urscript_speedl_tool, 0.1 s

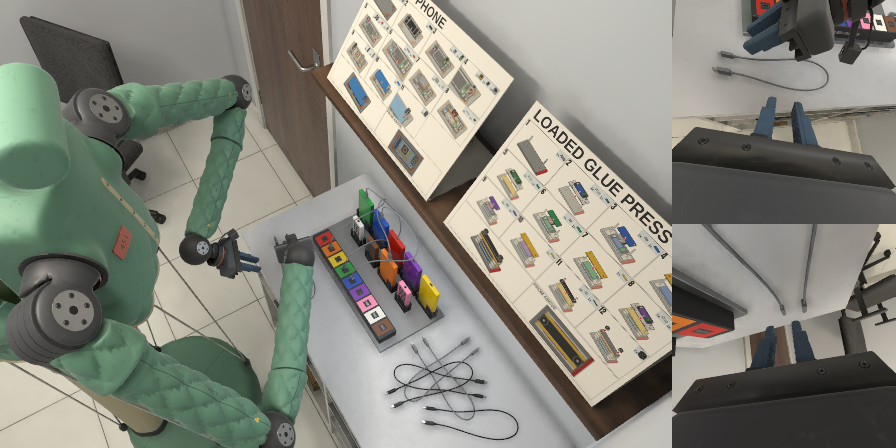R -188 1558 932, -22 71 67, -95 0 -31, 23. L -287 1528 840, 70 70 14, 24 -4 -97, 23. Base. Camera 1625, -2 84 54, 100 3 0

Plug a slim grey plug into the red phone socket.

speedl(in_tool([-0.013, 0.004, 0.098, 0.00, 0.00, 0.00]), a=5) # right
rq_move(202) # right
speedl(in_tool([0.000, 0.000, 0.000, 0.00, 0.00, 0.00]), a=5) # left
rq_move(201) # left
set_base([0.000, 0.000, 0.00])
